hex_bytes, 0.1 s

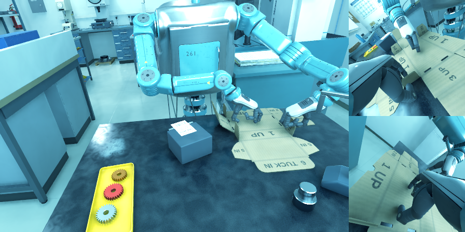R 268 470 759, 1 100 0, 98 -1 -21, 36, tips 14 12 112, 15 83 114, 6 43 75. L 406 453 669, 0 99 17, 100 0 4, 8, tips 16 -24 106, 19 -51 106, 6 -43 73. Base. Camera 477, -4 48 88, 100 8 0

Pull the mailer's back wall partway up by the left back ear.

8008008008008008008A08047F17FB8008008008008008008048077FE8067EA801F148047DF801800800800800800800800800800
